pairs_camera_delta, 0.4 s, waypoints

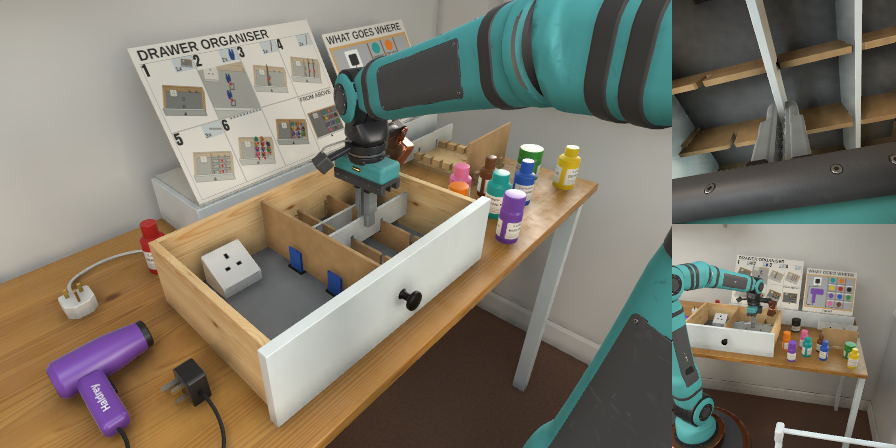R 55 -11 793, 4 84 54, -70 -36 62, 5. Base. Camera 500, -4 -85 -53

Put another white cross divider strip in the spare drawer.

position x=+1 y=+27 z=+17 grip=-5 | base forward=+0 left=+0 turn_left=+0.0
